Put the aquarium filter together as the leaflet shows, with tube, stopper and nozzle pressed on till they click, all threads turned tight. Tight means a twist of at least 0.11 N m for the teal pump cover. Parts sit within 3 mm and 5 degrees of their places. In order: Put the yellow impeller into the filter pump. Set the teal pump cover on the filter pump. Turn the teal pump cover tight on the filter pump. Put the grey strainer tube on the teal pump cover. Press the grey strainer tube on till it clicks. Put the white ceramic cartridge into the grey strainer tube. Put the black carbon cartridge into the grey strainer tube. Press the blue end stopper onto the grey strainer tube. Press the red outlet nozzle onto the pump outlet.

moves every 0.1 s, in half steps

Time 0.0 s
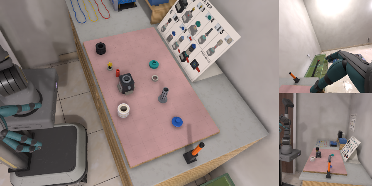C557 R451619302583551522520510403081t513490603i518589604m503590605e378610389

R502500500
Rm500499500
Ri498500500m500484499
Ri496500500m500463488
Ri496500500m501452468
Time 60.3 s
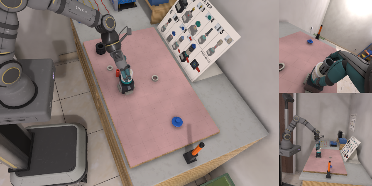C557 R504678392532595507521500402055t513505605i518572605m503572606e417596392

R502414498t500488500i500514500m500513500
R498408502i500509500
R487422515500494500500
R471442535500488500500
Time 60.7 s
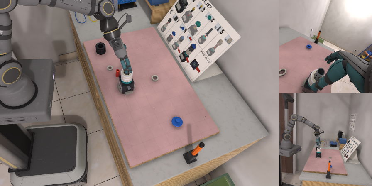C557 R502663393532595508523501403076t513495605i518584605m503583606e412593386

R448468565500478500500
R426490591500472500500
R415510606500468500500
R412524613500468500500
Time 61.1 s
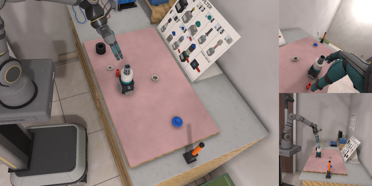C557 R489662409530594513539500408076t513495605i518583605m503583606e406590381

R414538612500468502500
R416548610500468502500
R419560606500466502500
R425570601500466500500
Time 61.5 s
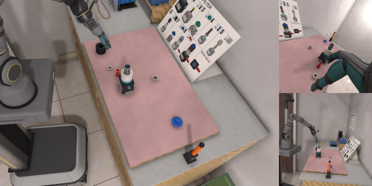C557 R474671429527595518557500418076t513495605i518583605m503583606e403590384

R436582590502468500500
R451592575502470500500
R471588551502476502500
R487572529500480502500
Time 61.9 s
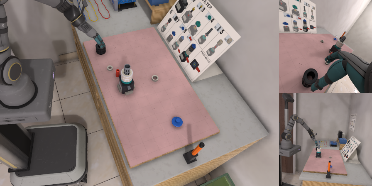C557 R466685441524594523569500428076t513495605i518583605m503583606e403594394

R497542512
R500518502
R500504498502498500500
hold
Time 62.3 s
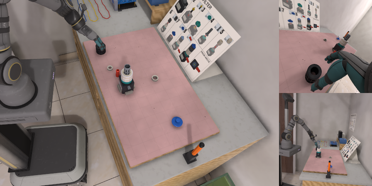C557 R465690443522595524573500431076t513495605i518583605m503583606e404595397

hold
hold
hold
R513514507t500505500i500495500m500495500
R522530516t500510500i500489500m500490500e503522538
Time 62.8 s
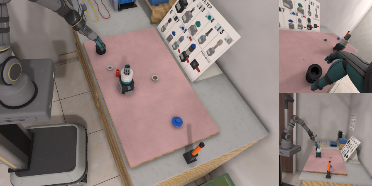C557 R466692444522594524573501431071t513497605i518581606m503581606e404596397

R524544518t500511500m500490500e506528548
R517544514500500498500t500502500i500499500m500500499e506526542
R511534507t500506500i500497500m500498500
R507526505t499502500i500498500m500498500
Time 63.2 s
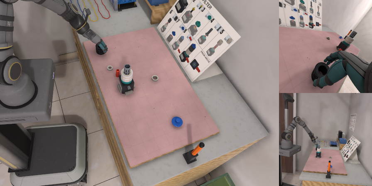C557 R469699446523594524573500431057t513505605i518574606m503576605e405600405

Rt500502500i500498500m500497500
R502506500t500505500i500496500m500497500
R502500498t500498500i500501500m500499500
Rt500502500i500498500m500498500
Rt500498500i500501500m500499500
Rt500502500i500498500
Ri500496500m500495500
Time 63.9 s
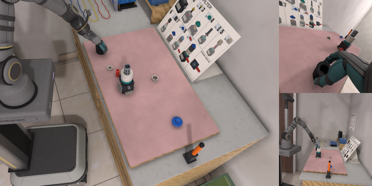C557 R469700447523594524573500431052t513507605i518571606m503572605e405601406

hold
Ri500496500m500495500
Rt500502500i500495500m500495500
Ri500495500m500495500
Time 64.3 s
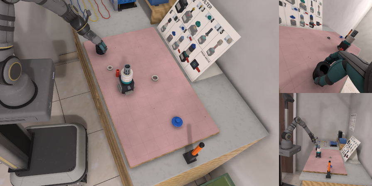C557 R469700447523594524573500431046t513508605i518567606m503567605e405601406

Rt500498500i500495500m500500499
Rt500501499i500498499m500499499
Rt500506499i500497499m500499499
Rt500512499i500495499m500496500
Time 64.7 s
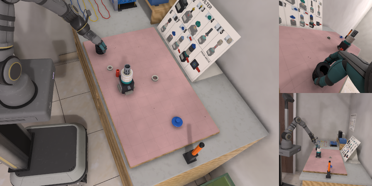C557 R469700447523594524573500431044t513508605i518564605m503565605e405601406

R502494498
R504472496500502500500t500512499i500492499m500494499
R505442491500506500500
R516412474500512500500m500494499
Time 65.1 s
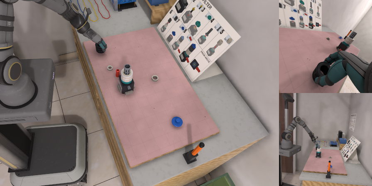C557 R470698446523594524572500431042t513509605i518563605m503565605e405600404

R526394455500516500500t501512499
R540390434500520500500i499493499
R549396421500520502500
R558408408500520500500
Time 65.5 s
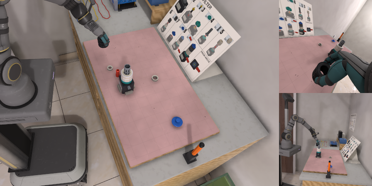C557 R476677437526594521564500423042t513509605i518563605m503564605e404593392

R561418402500520500500
R565428396500522500500
R566436393500522500500
R568444389498520500500
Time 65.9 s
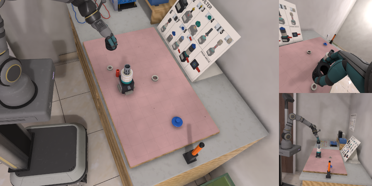C557 R487664419528594518554501416042t513509605i518563605m503564605e404590382

R570452387498520500500
R570462387500520500500
R566474391500520500500
R554494413500516498500
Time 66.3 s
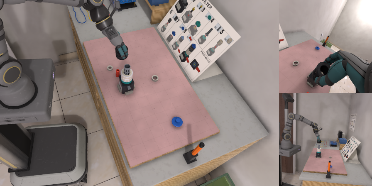C557 R499657399529594515543501410042t513509605i518563605m503564605e406590379

R538512438500512498500
R521516468
hold
R501502494
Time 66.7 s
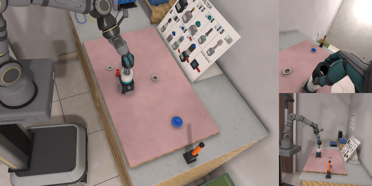C557 R504659392531594513538500408042t513509605i518563605m503564605e409590380

hold
hold
hold
Rt499512499
hold
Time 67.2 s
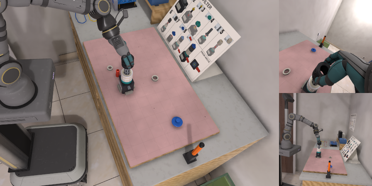C557 R504659391531594513538500408042t513509605i518563605m503564605e409590380

hold
R502508500497500506500
R504518502493500511500
R504536500493500511500
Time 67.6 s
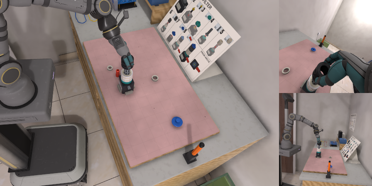C557 R504659391529595512538500408042t512509605i518563605m503564605e410591381

R502550500
R500554498
R500550498
R500532498
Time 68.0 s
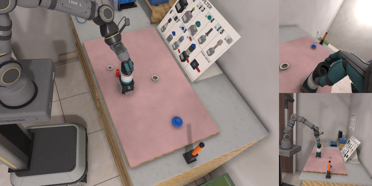C557 R504668392526596509538499408042t512509605i518563605m503564605e413592385

R500516498t501512499m501494498
hold
hold
hold
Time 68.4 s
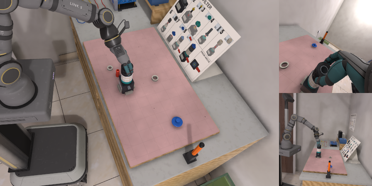C557 R504671391526596509538499408042t513509605i518563605m504564605e413593386

R502500500t500506500i500497500m500497500
R502502500t499500500i500500501m499500500
Rt500499500i500501500m500501500
Rt500499500i500502500m500502500
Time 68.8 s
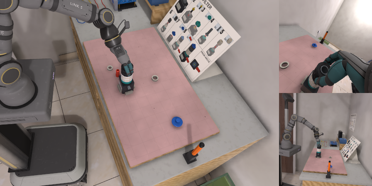C557 R504671392526596509538499408044t513507605i518564606m503565605e413593386

Rt500498500i500502499m501502500
R500494498t500497500i500503500m500503500
R500472498t500492500i500511500m500510500
R504448496i500512500m500511500
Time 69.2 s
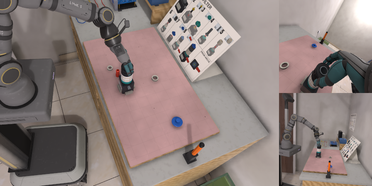C557 R504669391526596509538499408056t513503605i518571606m503571605e413593385

R520438482500492502500t500496500
R543446464499480506500
R579468439495468511500t500501500
R605490418493458511500
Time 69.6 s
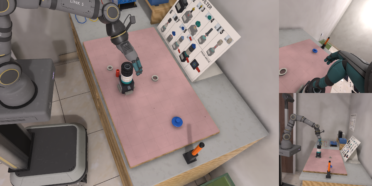C557 R513661385520597511550499413064t513500605i518577605m504577605e414592383

R624510404493454511500
R627524398491452511500
R625536398491450511500
R623548400489450509500
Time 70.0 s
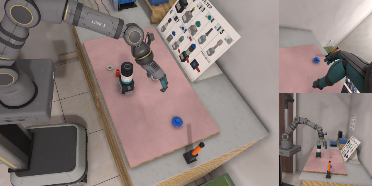C557 R534665368509599510573500432064t513501605i518577605m504577605e430599381

R622558404489450507500
R616570409489450507500
R605584418488452505500
R590594427490454505500
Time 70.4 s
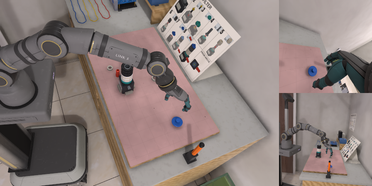C557 R552675355502600505588500453064t513501605i518577605m504577605e449616369

R563592448492462503500
R537580468494472501500
R517550486496484498500
hold
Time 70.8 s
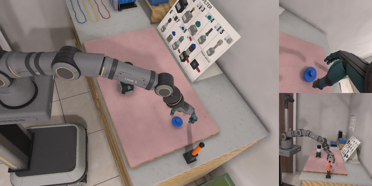C557 R560690347500600500596500471064t513501605i518577605m504577605e457633361

hold
hold
R500500500500500500500
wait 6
R498500500
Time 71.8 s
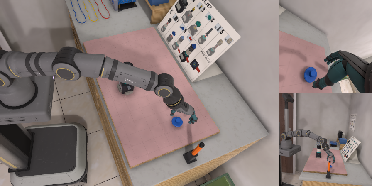C557 R560690347500600500596500471064t513501605i518577605m504577605e457634361

hold
hold
R500498500
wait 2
R499518510t500501500i500497500m500497500
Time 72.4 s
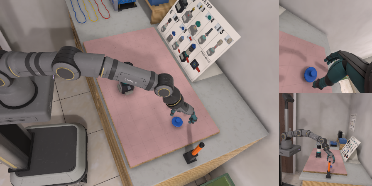C557 R560690348500600500596500471064t513501605i518577605m504577605e457634361

R499536516t500507500i500492500m500492500
R499548516t500511500i500488500m500488500
R501544508t500510500i500488500m500488500
R500536500t500510500i500489500m500489500
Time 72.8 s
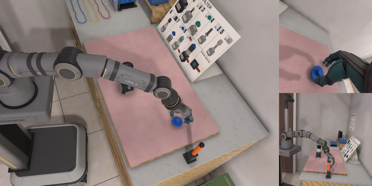C557 R560698350500600500596500471042t513510605i518565605m504565605e458635363

R500526500t500510500i500495500m500495500
R500518498t500499500i500499500m500499500
R500510500t500503499i500496499m500497499
Ri500498500m500498500
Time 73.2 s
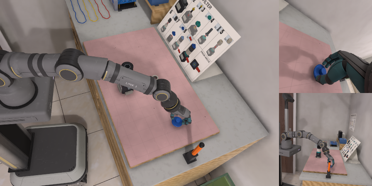C557 R560701350500600500596500471035t513514605i518561605m504562605e458637363

Rt500505500m500499500
Rt500509499i500496500m500498500
Rt500501500i500501500m499500500
Rt499500500i500501500
Rt500500501i500498500m500498500
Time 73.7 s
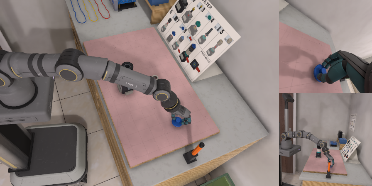C557 R560701350500600500596500471027t513520604i518559605m503560605e458637363

Rt500503500i500495500m500495500
Rt500505500
Rt500505500i500495500m500495500
Rt500504500i500495500m500495500
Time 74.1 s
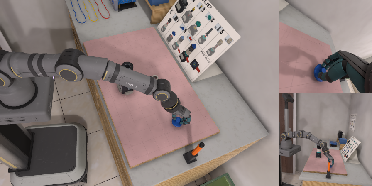C557 R560701350500600500596500471017t513524605i518553605m503554605e458637363

Rt500504500i500495500m500495500
Rt500504500i500495500m500495500
Rt499500500i500495500m501500500
Rt500501500i500497500m500499500
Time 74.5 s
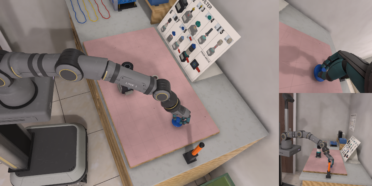C557 R560701350500600500596500471013t513525605i518549606m503551606e458637363

Rt500507498i500497499m500498499
Rt501513496i499495497m500495498
Rm500496498
R498496500500498500500i499495498m500495498
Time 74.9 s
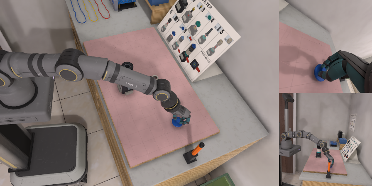C557 R560701350500600500596500471010t513527604i518548605m503551606e458637363

R496470500500496500500t501510497
R490436505500492500500m501494498
R476402518500486500500
R455384534500480502500
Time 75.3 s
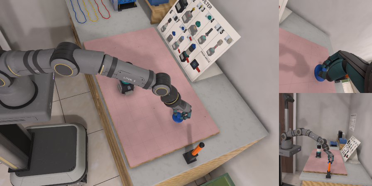C557 R558690352500600500597500477010t513527604i517548605m503551606e456630362

R434382548500476502500
R417390560500476502500t501512497i500493498
R406402569500476500500t501513496i500492497m500493497
R399412576500476500500t501514496
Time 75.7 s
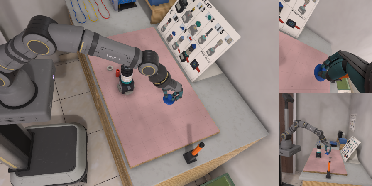C557 R544671362501600500600499491009t513527604i518547605m503551606e443609364

R395422580500476502500
R391430582500476502500i499494498
R389440585502474504500
R385448585502474502500
